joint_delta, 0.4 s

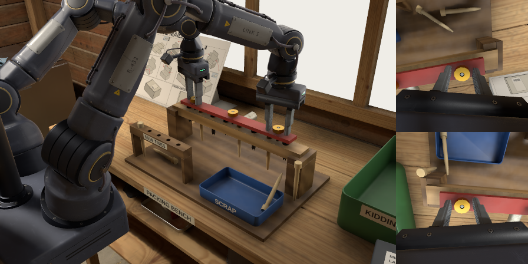R joints -13 37 -44 76 7 67 145, 523 -376 1014, 0 0 -100, -17 98 0, 40. L joints -17 60 35 62 -45 82 -142, 523 -76 1014, 0 0 -100, 28 96 0, 41. Torso joints 541. Base. Camera -239 -841 1492, 62 62 -48, 69 -72 -4

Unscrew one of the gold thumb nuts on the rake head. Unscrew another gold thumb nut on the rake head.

R499500499502501497503478 L499501500496500502499478 B500500500
